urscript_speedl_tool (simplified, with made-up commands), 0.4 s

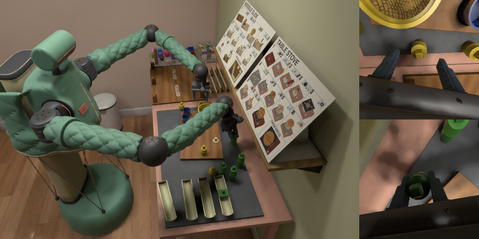R 254 1045 1029, 30 92 -24, -60 -1 -80, 33. L 94 1061 1403, 0 100 0, -99 0 16, 70. Camera 1155, -3 66 75, 100 4 0

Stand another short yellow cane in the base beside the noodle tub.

right: speedl(in_tool([-0.099, 0.012, -0.104, 0.26, -0.01, -0.60]), a=5)
right: rq_move(255)
left: speedl(in_tool([0.000, 0.000, 0.000, 0.00, 0.00, 0.00]), a=5)
left: rq_move(93)
